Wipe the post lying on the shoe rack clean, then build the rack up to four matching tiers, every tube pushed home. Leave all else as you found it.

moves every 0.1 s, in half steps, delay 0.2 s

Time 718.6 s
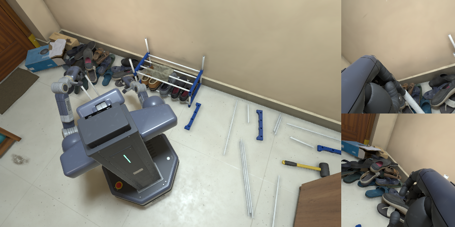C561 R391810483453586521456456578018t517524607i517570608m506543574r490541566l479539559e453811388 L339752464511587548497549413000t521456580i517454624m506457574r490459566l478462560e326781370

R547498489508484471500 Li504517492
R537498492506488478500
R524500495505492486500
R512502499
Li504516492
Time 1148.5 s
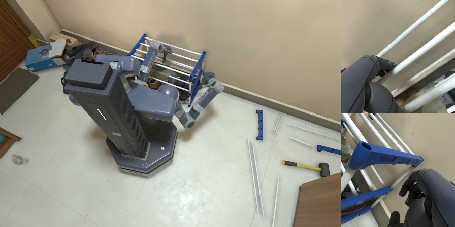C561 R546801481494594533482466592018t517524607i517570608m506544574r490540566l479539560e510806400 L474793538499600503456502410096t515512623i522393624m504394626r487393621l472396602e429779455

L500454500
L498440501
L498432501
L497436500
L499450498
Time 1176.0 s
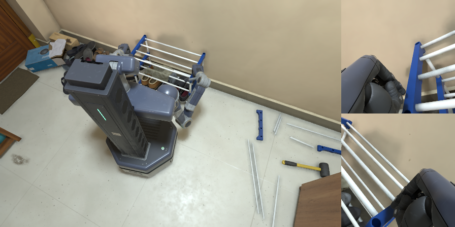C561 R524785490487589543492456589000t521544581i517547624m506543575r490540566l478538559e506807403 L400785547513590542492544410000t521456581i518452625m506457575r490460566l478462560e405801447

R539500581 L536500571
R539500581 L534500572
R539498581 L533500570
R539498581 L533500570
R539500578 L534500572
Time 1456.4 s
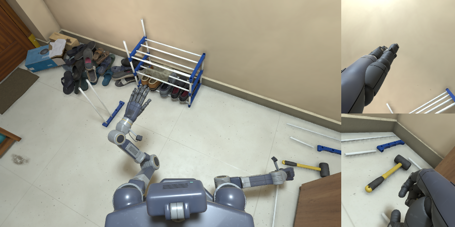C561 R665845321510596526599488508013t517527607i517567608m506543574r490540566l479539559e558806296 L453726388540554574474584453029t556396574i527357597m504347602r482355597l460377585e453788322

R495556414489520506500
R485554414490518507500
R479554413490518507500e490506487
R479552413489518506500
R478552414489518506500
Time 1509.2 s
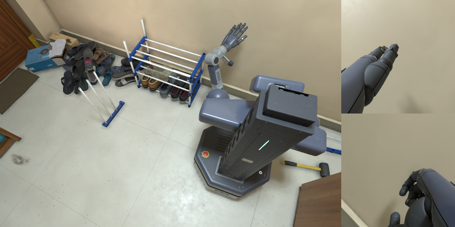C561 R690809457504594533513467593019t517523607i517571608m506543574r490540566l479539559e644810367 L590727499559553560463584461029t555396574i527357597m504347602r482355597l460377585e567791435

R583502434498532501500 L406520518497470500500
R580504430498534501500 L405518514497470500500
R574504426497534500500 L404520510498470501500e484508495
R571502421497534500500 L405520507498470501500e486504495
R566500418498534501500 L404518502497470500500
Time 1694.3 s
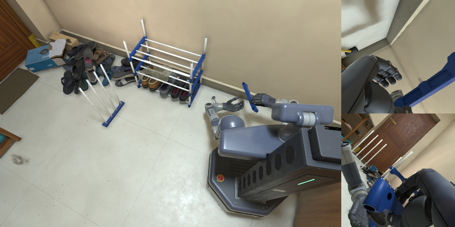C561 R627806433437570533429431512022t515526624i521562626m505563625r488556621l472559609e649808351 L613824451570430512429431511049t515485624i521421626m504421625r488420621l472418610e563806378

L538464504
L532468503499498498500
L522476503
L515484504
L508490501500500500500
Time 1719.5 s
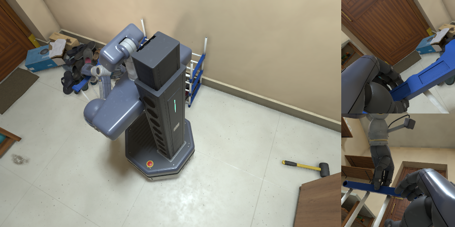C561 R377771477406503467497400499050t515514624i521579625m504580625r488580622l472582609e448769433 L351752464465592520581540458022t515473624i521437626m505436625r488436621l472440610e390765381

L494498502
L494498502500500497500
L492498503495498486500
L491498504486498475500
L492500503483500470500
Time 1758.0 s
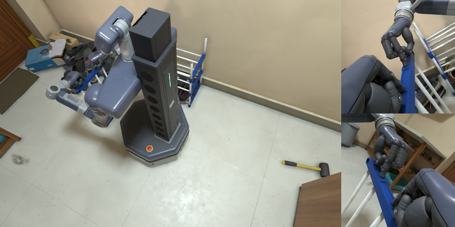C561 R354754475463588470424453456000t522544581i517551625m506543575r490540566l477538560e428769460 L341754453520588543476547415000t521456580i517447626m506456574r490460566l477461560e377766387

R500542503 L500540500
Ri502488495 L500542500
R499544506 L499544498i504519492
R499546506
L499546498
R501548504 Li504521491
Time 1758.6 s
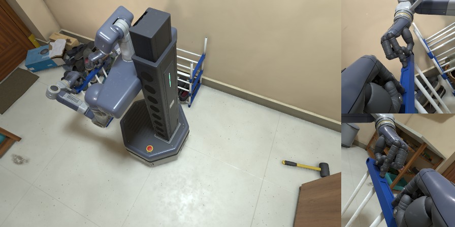C561 R354754475463588469424452456000t522544581i517552626m506543575r490540566l477538560e429769460 L342754453520588543475547415000t521456580i517449625m506456574r490460566l477461560e377766387

R499550506 L497548500i504522490
Ri502487495 Li505523490
R500552503 L498550501i505524489
Li505525488
Li506526488
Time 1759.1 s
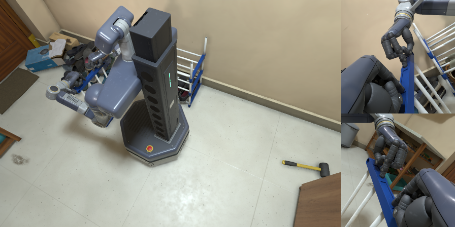C561 R354754475462587469424452456000t522544581i517552626m506543575r490540566l477538560e429769460 L341754453520588543475547415000t521456580i516447626m506456574r490460566l477461560e377766387

Li506527487
R500550503 L500548500
R500540503i502486495 L501540504
R497528502 L502528506i506528486
R496518501 L502520506i506528486
R496508501i503486494 L502512506i506527485
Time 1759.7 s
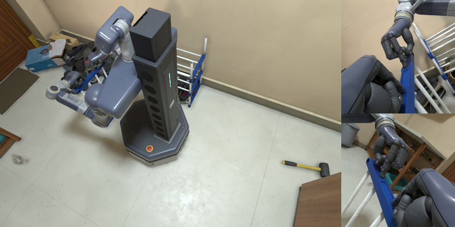C561 R354754475463588469424453456000t522544581i517552626m506543575r490540566l477538560e429769460 L341753453520588543476547415000t521456580i517449625m506456574r490460566l477461560e377766387

R494502499i503487494 L501506504i506525486
R496496501i502487494 L501500502i505520487
R500492500 L503494500i504514490
R502486499 L503488500i503510494
R503480498i498504502 L502482499i499497503
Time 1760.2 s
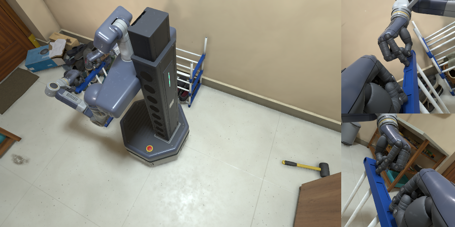C561 R353753475467589470422456455000t522544581i520538620m506543575r490540566l477538560e425768460 L341752455521589539476544413000t521457581i521469616m506456574r490460566l477461560e375766388

R502482499i498508504 L502482499i498490506
R500490500i498506503 L502490499i499493504
Ri499506502 Li499495502
Ri499503501
R502502499i499504501
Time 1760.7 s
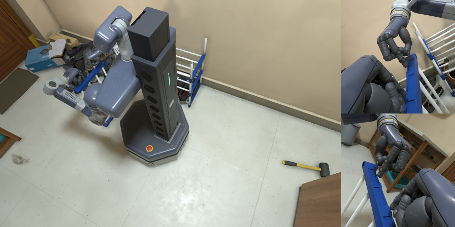C561 R353749475467590470422456455000t521544581i518544623m506543575r490540566l477538560e422766461 L342749455521590539476544413000t521457581i518458623m506456574r490460566l477461560e373764389

Li500498501
hold
Ri500501501 L500502500
R502502499 Li499498501
Li499498501
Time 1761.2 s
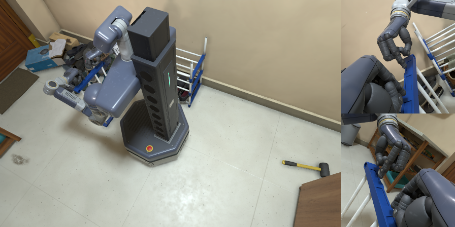C561 R353749475467589470422456455000t521544581i517548624m506543575r490540566l477538560e422766461 L342749455521590539476544413000t521456580i518455624m506456574r490460566l477461560e373764389

hold
hold
hold
hold
hold
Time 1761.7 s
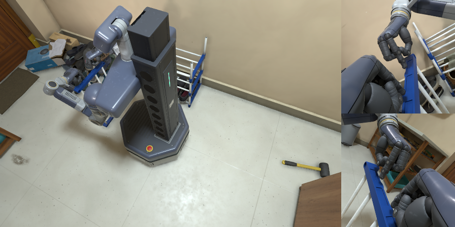C561 R353749475467589470422456455000t521544581i517548625m506543575r490540566l477538560e422766461 L342749455521590539476544413000t521456580i517453624m506456574r490460566l477461560e373764389

R509502516e493496500 L494502485
R518502534 L483502468
R526504548 L477502453
R531504557e501502537 L473502445e483498470
R527502552e508504544 L474502449e479496463
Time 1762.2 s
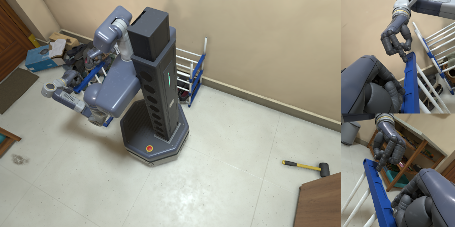C561 R355749480467589470422456455000t521544581i517548625m506543575r490540566l477538560e421765461 L339749450521589539476544413000t521456580i517452624m506456574r490460566l477461560e373764388

R523504540e509504536 L480502460e483496468
R514510522e513506520 L491508479e493500478
R505514506e516508508 L498512494e501502484
R500512500e515506504 L500512500e503502488
R500508500e514506505 L500508500e502502489
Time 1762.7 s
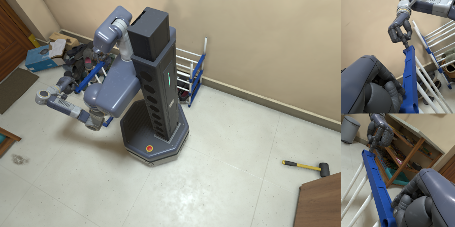C561 R361751490467589470422456455000t521544581i517548625m506543575r490540566l477538560e423766470 L334751440521589539476544413000t521456580i517452624m506456574r490460566l477461560e369764381

R503506500 L502508499
R503506500 L502506499
hold
Ri500499500
Li500501500
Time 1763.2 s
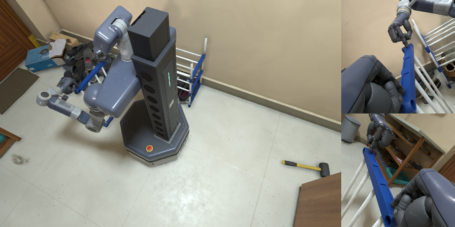C561 R361753490467589470422456455000t521544581i517549625m506543575r490540566l477538560e426768471 L334753440521589539476544413000t521456580i517452624m506456574r490460566l477461560e370765378

hold
R502504499 L503502500
R502506499 L502506499
R503510500 L500508497i500499500
R501516502i499499500 L500512497
R502520503 L502516499i500499500
R502524503 L502520499i500498501
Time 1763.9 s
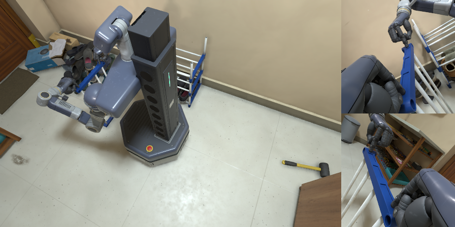C561 R361753490466589470422456455000t521544581i517549625m506543575r490540566l477538560e427768471 L334753440521589540476544414000t521456580i517452624m506456574r490460566l477461560e370765378

R501528502i500496499 L502524499
R501532502 L502528499
R501534502 L503532500i500503499
R500538500i501493498 L503534500
R498542501i501492498 L502538503
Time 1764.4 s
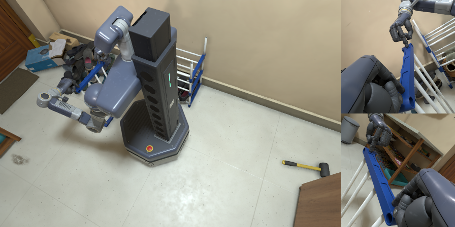C561 R362754491464588470423454455000t521544581i516552626m506543575r490540566l477538560e428768471 L333753439520589541476545414000t521456580i517448626m506456574r490460566l477461560e371765378

R500546503i501491497 L502542503
R498550501 L502546503i501507498
R497550500
Ri502486496
Ri502484495 Li502511497
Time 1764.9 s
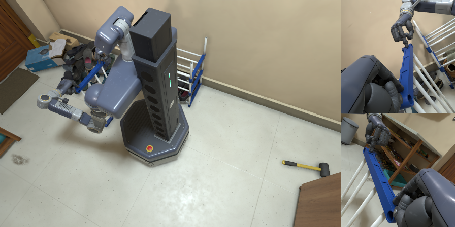C561 R363754491462588470424452456000t521544581i516557627m506543575r490540566l477538560e429769470 L333754438519588543476547415000t521456580i516444627m506456574r490460566l477461560e372765377

Ri503483495 Li502512497
Ri503483494 Li502513496
Ri503481494 Li502514496
R497548500i503481493 L506544508i503516495
Ri504479492 Li503517494
Ri504479492 L504544509i503517494
Ri504477491 L506544508i503519493
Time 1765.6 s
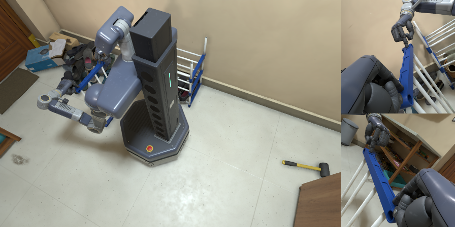C561 R363754491462587469425452456000t521544581i516557627m506543575r490540566l477538560e429769470 L333754438520588543476547415000t521456580i516444627m506456574r490460566l477461560e372766377

Li503519493
Ri503476491 Li504520492
Ri505475490 Li504521492
Ri505474490 Li504522491
Ri505473489 L503546508i504522491
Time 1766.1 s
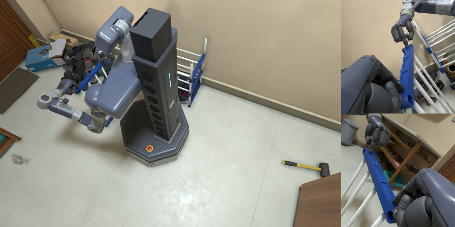C561 R362754491462587469425451456000t521544581i516556627m506543575r490540566l477538560e429769470 L334754438520588543476547415000t521456580i516445626m506456574r490460566l477461560e372766377

Ri506473488 L503544508i504524490
R496540501i506472487 L502536506i504524490
R494530499 L500528507i504525489
R494522499i507472486 L502518509i504526488
R496512498i506473486 L500510507i505526487
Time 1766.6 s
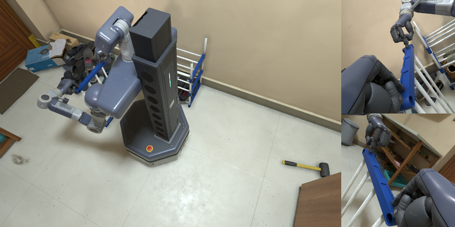C561 R362754491463588469424452455000t521544581i517551625m506543575r490540566l477538560e428769471 L334753438520588543476547415000t521456580i517448626m506456574r490460566l477461560e372765378

R499508498i506475486 L499504506i505524488
R500504500i506479487 L500500503
R500498500i505484490 L500496500i504516489
R503490500i504487491 L500488500i503513492
R504482499i501496498 L502480499i501504498
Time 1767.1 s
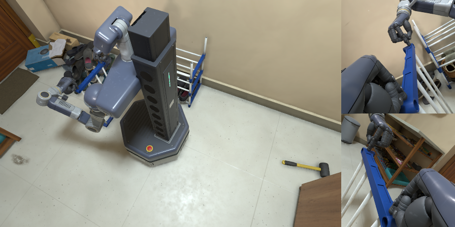C561 R361753490467589470422456455000t521543581i520533617m506543575r490540566l477538560e426768471 L334752440521589540476544413000t521457581i519464619m506456574r490460566l477461560e370765379

R502480499i499506504 L503480500i498493504e490492493
R500488500i498509505 L503490500i499493503
L502498499i499494503
Ri499503501 Li499493503
Li499493503
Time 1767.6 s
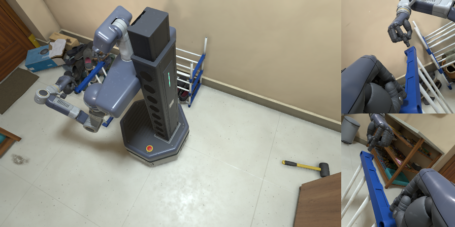C561 R361749490467589470422456455000t521543581i518542622m506543575r490540566l477538560e423766472 L334749440521590539476544413000t521457581i519460621m506456574r490460566l477461560e367763378

Ri500502501 Li499496501
R502500499 L500500500
R502492499e504500509 L500492500
R502482499i499502501e499498516 L502482499e488492491
R500470500i499502501e491494522 L502468499e478488484
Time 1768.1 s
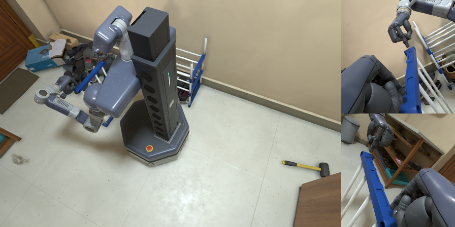C561 R361749490467589470422456455000t521544581i518545624m506543575r490540566l477538560e423766472 L334748440521590539476544413000t521456580i517453624m506456574r490460566l477461560e367763378

R500458500e486488528 L502458499e470482483
R503452500i500502501e484486532 L501454502e467478483
R503454500e484484532 L500454500e467476483
R502466499e489488526 L502464499e475480487
R502478499e493492518 L502476499e484488489
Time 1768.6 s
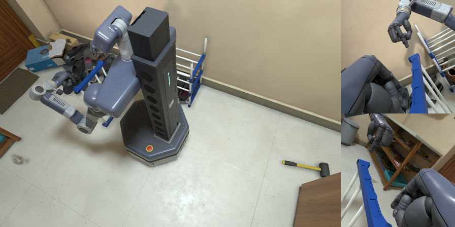C561 R361738490467590470422456455000t522544581i517548625m506543575r490540566l477538560e421764479 L334738440521590539476544413000t521456580i517452624m506456574r490460566l477461560e361759374

R502488499e497496510 Le492494493
hold
L503500500
hold
B500500499
B498504492
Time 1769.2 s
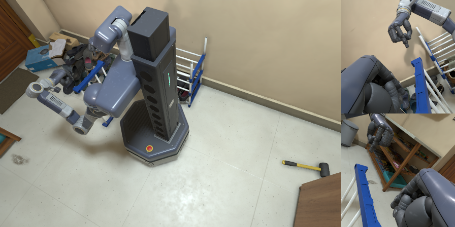C561 R361734490467589470422456455000t522544581i518547624m506543575r490540566l477538560e419762483 L334734440521590539476544413000t521456580i517452624m506456574r490460566l477461560e357756372

B494510479
B489518465
B486525452
B484530441
B482533434
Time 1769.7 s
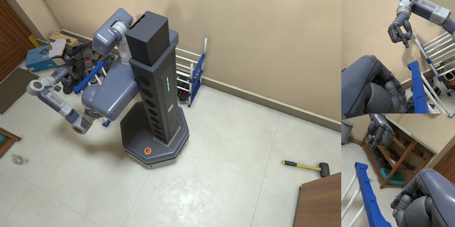C561 R368734490465589473419456462000t522544581i518547624m506543575r490540566l477538560e424762480 L337734443524590537469544415000t521456580i517452624m506456574r490460566l477461560e355756373

R500500500 B481536430
B481536429
B482535431
L500500500 B483532437
B485527446
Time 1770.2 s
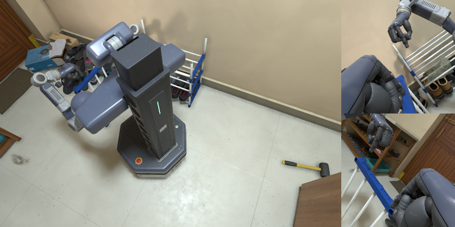C561 R390734487459589483412456484000t522544581i518547624m506543575r490540566l477538560e441762463 L347734448533589530448544426000t521456580i517452624m506456574r490460566l477461560e347756376

B488521458
B492514472
B496506486
B497503491
B492505484
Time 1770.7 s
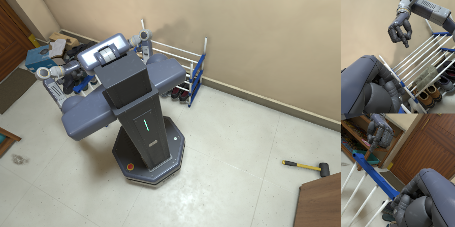C561 R402734482456589490410456499000t522544581i518547624m506543575r490540566l477538560e450762448 L355734451537589524437544436000t521456580i517452624m506456574r490460566l477461560e342756380

B484509469
B477514455
B472518444
B468520436
B466522431
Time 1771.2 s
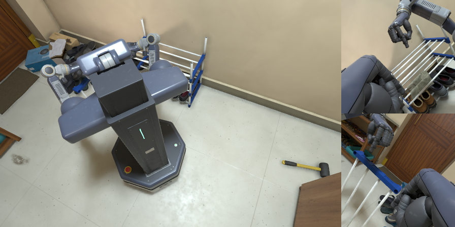C561 R416734476456589495411456509000t522544581i518547624m506543575r490540566l477538560e458762439 L365734451540590520430544443000t521456580i517452624m506456574r490460566l477461560e344756382

B466523429
B467522431
B469520437
B473517446
B479513458
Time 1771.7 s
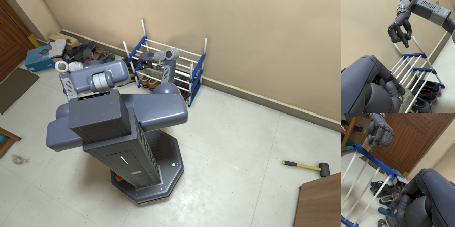C561 R443734457456589507416456532000t522544581i518547624m506543575r490540566l477538560e473762411 L387734446544590509418544463000t521456580i517452624m506456574r490460566l477461560e349756384

B486508471
B493504486
hold
hold
hold
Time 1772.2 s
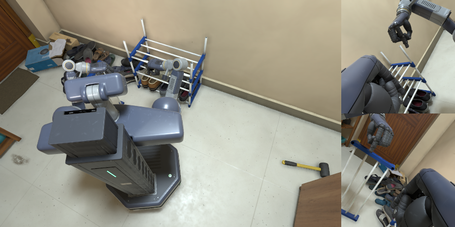C561 R453734446457589512420456541000t522544581i518547624m506543575r490540566l477538560e479762394 L396734442544590504414544473000t521456580i517452624m506456574r490460566l477461560e352756385

hold
Li500501500
Lt500500510i499490503m500500506r500500502
Lt497512533i500470505m499492527r500500517l501502508
Lt495538543i500456503m498465546r499486543l500496531
Lt495551533i503458499m498441543r498454553l496468548
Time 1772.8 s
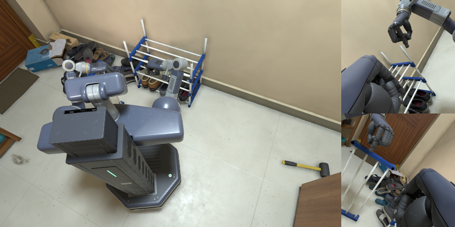C561 R453734447457589512420456541000t522544581i518547624m506543575r490540566l477538560e479762394 L396734442544590504414544473000t521456582i517451625m506457575r490460567l477461560e351756385

Lt497544513i502470496m499446524r498440538l495435534
Lt499525499i502483496r499451514l496443514
Lt499510497i503491497m500488499
Lr500487498l499490496
Ll499493496
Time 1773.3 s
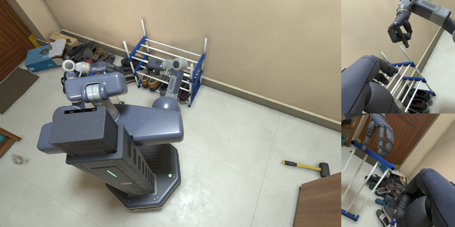C561 R453734447457589512420456541000t522544581i518547624m506543575r490540566l477538560e479762394 L396734442544590504414544473094t516508624i519399626m504398626r488406624l473408608e351756385

Lt500501500i500497499
hold
R500506500e500508500 L500506500e500506500
R500518500e500518500 L500518500e500518500
R502532499e500532500 L502530499e500532500
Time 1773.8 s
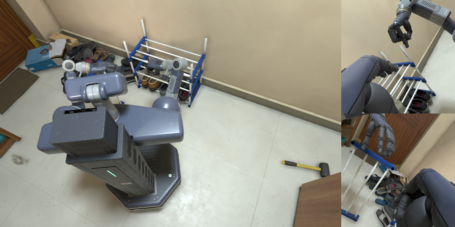C561 R453734447457589512420456541000t522544581i518547624m506543575r490540566l477538560e479762394 L396734442544590504414544473096t515513623i521397625m504394625r488393622l472396602e351756385

R500542497e500542497 L500540497e502540499
R500550497e500546493 L500550497e504546495
R500548500e500544493 L500550500e502544496
R500542500e500542497 L500542500e502540499
R500534497e500538503 L500536497e500538503
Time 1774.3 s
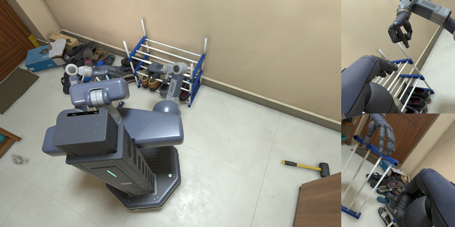C561 R453744447457589511420456541000t522544581i518547624m506543575r490540566l477538560e479771393 L396744442544590504414544473096t515512623i521396625m504394625r488393622l472395602e352765385

R500534497e500538503 L500536497e498538501
R500538500e501540502 L500538500e498538501
R500540500e500540500 L500538500e500540503
R502540499e500542500 L502540499e500542500
R502538499e501540502 L500538497e500540500
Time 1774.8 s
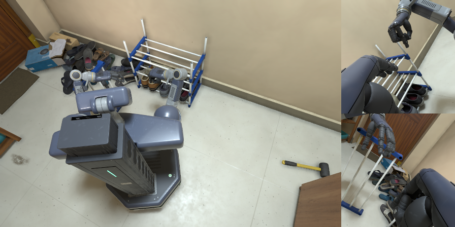C561 R453755447457589512420456541000t522544581i518547624m506543575r490540566l477538560e479782393 L396755442544590504414544473096t515512623i521396625m504394625r488393622l472395602e352776384

R499538498e500540500 L500538497e500540500
R499538498e498540501 L500538500e501538502
R500538500e498540501 L500538500e501540502
R502532499e499536506 L500532500e498536504
R502522499e500530510 L502522499e495530506
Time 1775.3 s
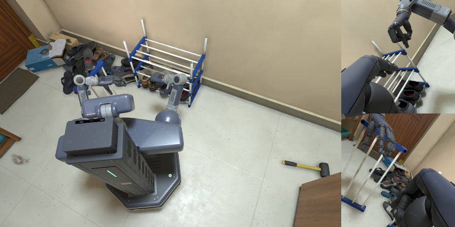C561 R453767447457589512420456541000t522544581i518547624m506543575r490540566l477538560e479794393 L396766442544590504414544473096t515512623i521396625m504394625r488393622l472395602e352787384

Le498516504
hold
R499500498
L499502498
hold
